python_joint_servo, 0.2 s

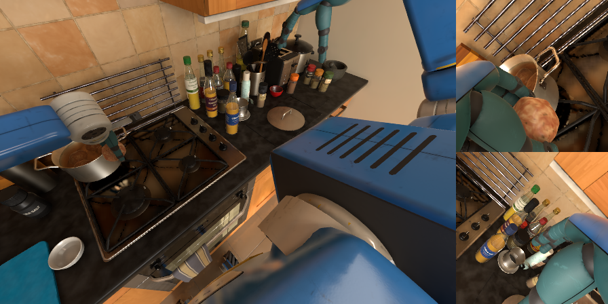R joints -28 82 73 112 96 -98 10, 348 -504 410, 0 0 -100, 100 0 0, 96, tips 15 -12 123, 21 106 124, 4 106 125. L joints 89 36 -81 101 56 -83 94, 585 -23 181, 0 0 -100, -99 -12 0, 44, tips 15 -14 125, 22 -74 126, 4 -73 126. Torso joints 717. Base. Camera 111 -54 588, 48 -42 -77, -66 -75 0
right.servo_j([-0.492, 1.438, 1.272, 1.946, 1.682, -1.710, 0.176])
right.gripper.move(0.096)
right.move_thumb(0.015, -0.012, 0.123)
right.move_index(0.021, 0.106, 0.124)
right.move_middle(0.004, 0.106, 0.125)
left.servo_j([1.552, 0.628, -1.412, 1.756, 0.975, -1.442, 1.641])
left.gripper.move(0.044)
left.move_thumb(0.015, -0.014, 0.125)
left.move_index(0.022, -0.074, 0.126)
left.move_middle(0.004, -0.073, 0.126)
torso.move(0.717)
base.move(0.000, 0.000, 0.000)

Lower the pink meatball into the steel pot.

right.servo_j([-0.492, 1.437, 1.272, 1.947, 1.682, -1.710, 0.176])
left.servo_j([1.531, 0.642, -1.401, 1.610, 0.977, -1.372, 1.532])
left.gripper.move(0.029)
left.move_thumb(0.015, -0.020, 0.124)
left.move_index(0.021, -0.071, 0.126)
left.move_middle(0.004, -0.071, 0.125)
